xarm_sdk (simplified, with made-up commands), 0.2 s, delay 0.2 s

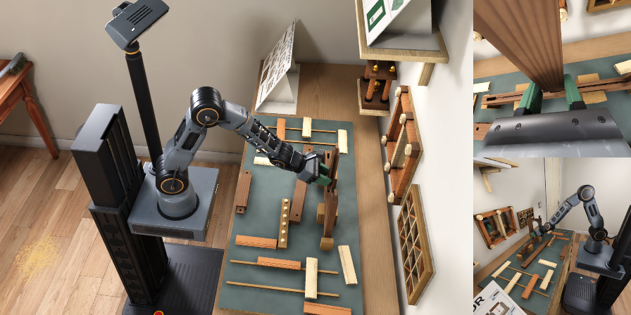R 591 105 152, 87 1 -50, 1 -100 0, 39. Base. Camera 477 -956 1322, -13 68 -72, 99 16 -3
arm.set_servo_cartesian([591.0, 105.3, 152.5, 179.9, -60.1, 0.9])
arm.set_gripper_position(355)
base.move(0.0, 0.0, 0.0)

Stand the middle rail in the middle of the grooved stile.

arm.set_servo_cartesian([592.2, 105.2, 139.8, 179.8, -60.2, 1.0])
arm.set_gripper_position(277)
